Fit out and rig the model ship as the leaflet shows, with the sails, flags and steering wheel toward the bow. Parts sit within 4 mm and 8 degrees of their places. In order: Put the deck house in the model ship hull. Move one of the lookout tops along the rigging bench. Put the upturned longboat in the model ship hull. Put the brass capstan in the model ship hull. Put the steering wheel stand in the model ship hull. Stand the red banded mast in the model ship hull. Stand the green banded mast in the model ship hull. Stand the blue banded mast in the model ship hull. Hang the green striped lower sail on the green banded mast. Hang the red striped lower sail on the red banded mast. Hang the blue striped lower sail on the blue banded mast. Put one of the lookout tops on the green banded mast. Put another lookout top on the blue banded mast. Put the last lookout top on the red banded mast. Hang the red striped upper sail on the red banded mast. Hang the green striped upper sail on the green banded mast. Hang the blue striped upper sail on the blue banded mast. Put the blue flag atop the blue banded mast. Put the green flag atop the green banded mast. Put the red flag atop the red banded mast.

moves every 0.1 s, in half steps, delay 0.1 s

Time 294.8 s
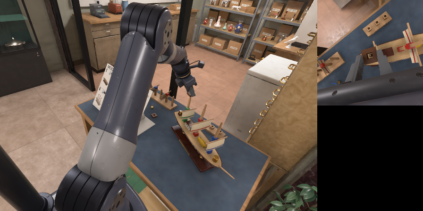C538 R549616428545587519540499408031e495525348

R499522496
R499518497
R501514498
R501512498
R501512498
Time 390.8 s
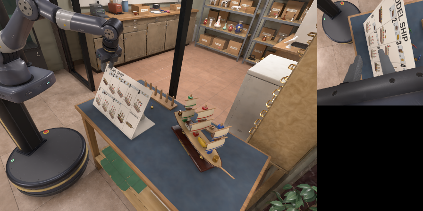C538 R438601451473592529565495576037e374537449

B478544475
B479542476
B480539478
B482537479
B483534480
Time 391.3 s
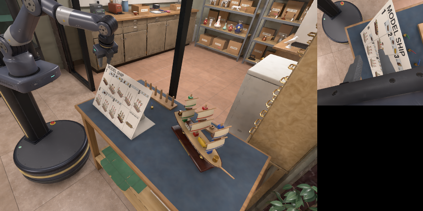C538 R433601464476592532572495569037e368537468

B484531482
B485528484
B486526485
B488523487
B490520489
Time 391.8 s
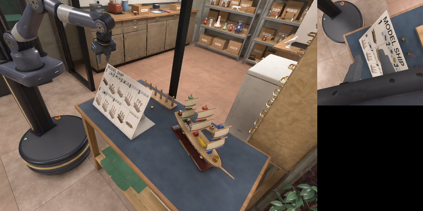C538 R429601472478592533576495565037e365537481

B491517491
B493514492
B494511494
B496507496
B498504497
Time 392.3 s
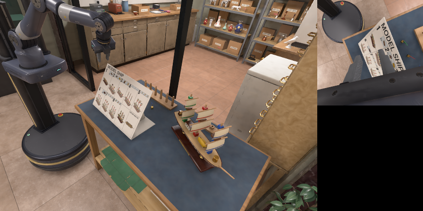C538 R428601477479592534578495562037e364537488

B500503498
B502507496
B506517491
B511528485
B516539479
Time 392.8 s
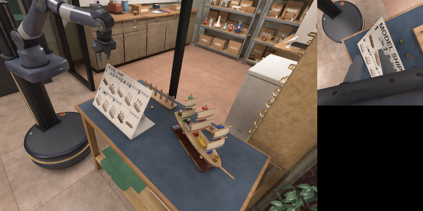C538 R430601477480592535579495561037e366537491

B519547474
B522554470
B524558468
B525559467
B524558467
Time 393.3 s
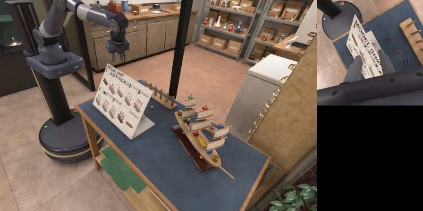C538 R449601481483592536585495552037e384537500

B523556468
B521553470
B518546475
B515537480
B511527485
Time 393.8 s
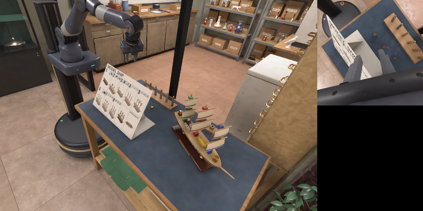C538 R467601482487592538591495542037e406537508

B507516491
hold
hold
hold
hold
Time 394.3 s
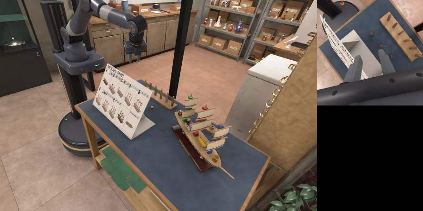C538 R471601481488592538592495540037e412536509

R511516499496502501500
R520536498492506499500
R532566498486508498500
R541588496482510498500
R547606496480512498500
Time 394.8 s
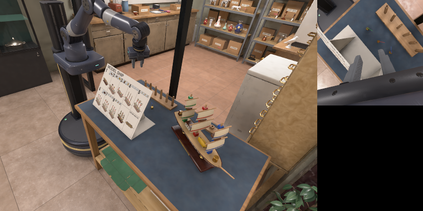C538 R477612481490594532593497536037e415539510

R551618493480512498500
R552620495478512495500
R552620495478514495500
R550620495478514495500
R548620494481512494500
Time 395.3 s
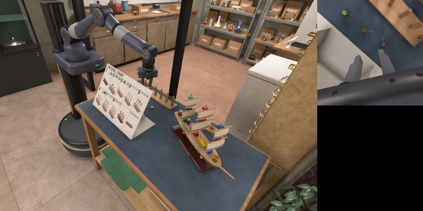C538 R491644479495599514597501525037e426553511

R544612495483510495500
R535596494485510495500
R524572497489508496500
R515548499493504496500
R507522498
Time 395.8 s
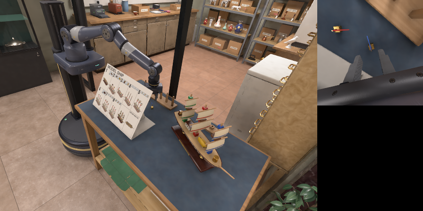C538 R501670478499600501599501516037e435573512

R500506500
R498498499498500499500
hold
hold
R495516503
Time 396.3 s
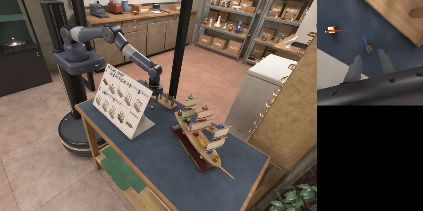C538 R502672478500600500599500516037e435576512

R494534505
R494548505
R496548501
R496538501
R498524499
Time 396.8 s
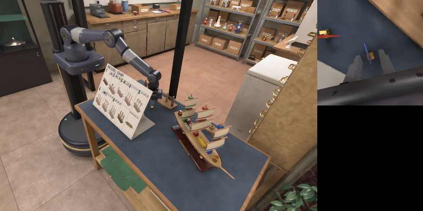C538 R502682478500600500599500516037e436582512

R498512499
hold
hold
R497498501502500501463
hold
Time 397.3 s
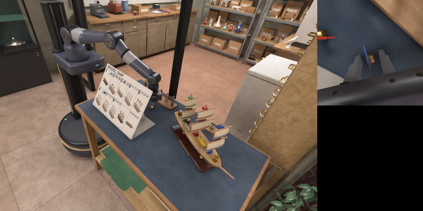C538 R502685478500600500599500516036e437585511

R498498499
hold
hold
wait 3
R498478499
R498454499
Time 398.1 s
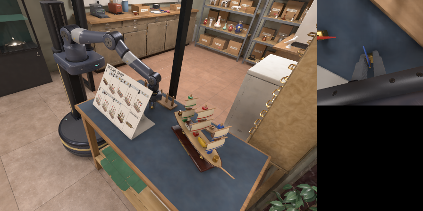C538 R502685478499600500599500516015e437585511

R498424499
R498404499
R500384500
R496374499
R491372495500500500500
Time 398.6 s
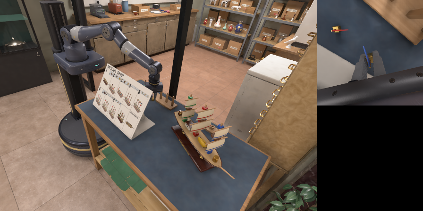C538 R502664478500600500599500516015e434570513

R482374490
R466380483
R452386474
R436394465
R424404461
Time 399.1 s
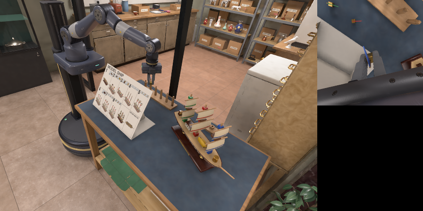C538 R495631474500600500599500516015e425549514

R412416453
R405430449
R399444447
R395452446
R390460442
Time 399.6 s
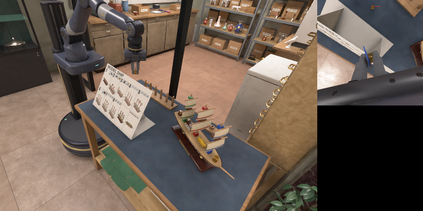C538 R472610462500600500599500516015e408531512

R390468442
R388474441
R387480441
R387488441
R386494443
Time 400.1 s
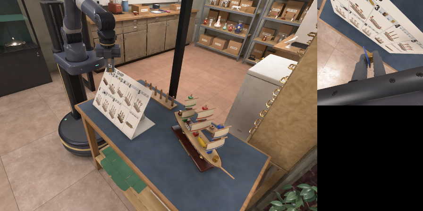C538 R442602446500600500599500516015e391523509

R385498440
R387502441
R387508441
R390512444
R401518450
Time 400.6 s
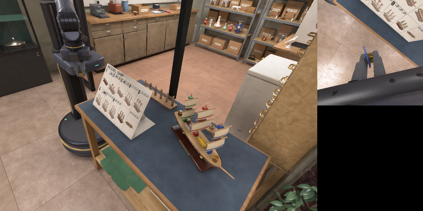C538 R411603430500600500599500516015e379521502

R413522456
R438522470500500500500
R462520482
R483510493
hold
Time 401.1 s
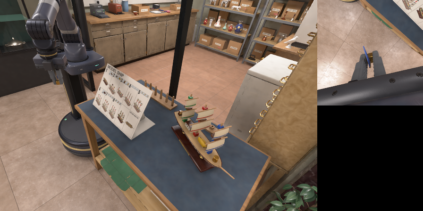C538 R392608419500600501599500516015e371525495

hold
hold
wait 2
R501500503
hold
hold
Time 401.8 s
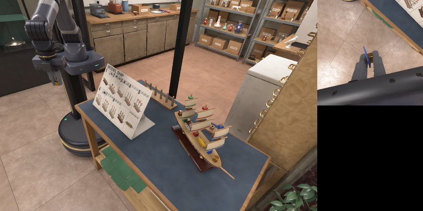C538 R391609419500600500599500516015e371525495

hold
B499497501
B496489505
R497498501 B493478511
B489467518
B486457523
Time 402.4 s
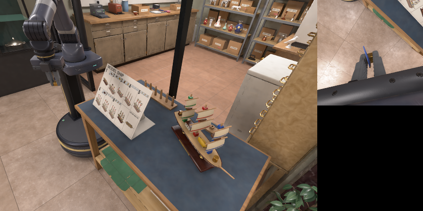C538 R389609417500600500598500519015e368525494

B484448526
B483443529
B482440531
B481439532
B481439532
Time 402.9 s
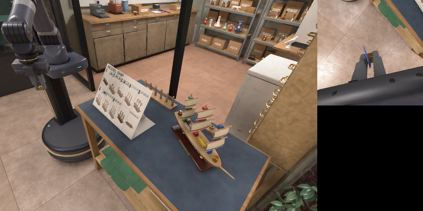C538 R378609406500600500596500529015e350525481

B482442530
B484448527
B486455523
B488465519
B492476513
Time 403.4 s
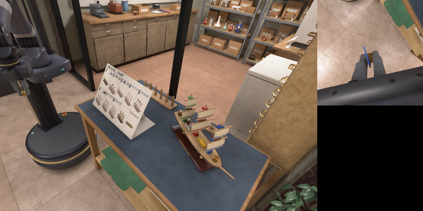C538 R367609395500600501592500539015e332525466

B496487507
B499495503
B502496503
B504492506
B506487510
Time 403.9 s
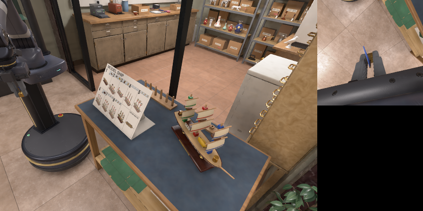C538 R367609393500600500591500541015e328525462

B508482514
B510478518
B512474522
B515471525
B517466528
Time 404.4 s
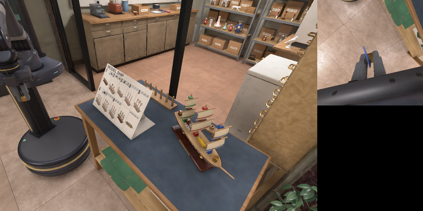C538 R374609386500600500588500547015e331525453

B519462531
B520459535
B522456538
B523453540
B526450542
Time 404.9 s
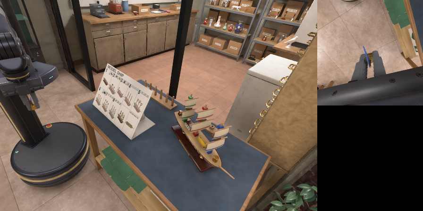C538 R391609374500600500582500558015e338525436

B527447544
B528445547
B530442550
B531440551
B532438552
